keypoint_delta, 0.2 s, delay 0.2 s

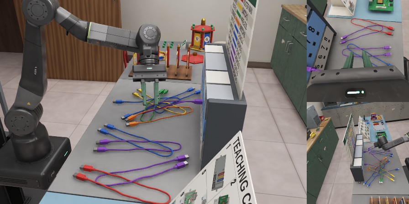R -9 439 801, 4 79 -61, -100 0 -6, 27. Base. Camera 591, 0 48 88, 100 0 0

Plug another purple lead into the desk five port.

R497513472416501493427500542 B500500500
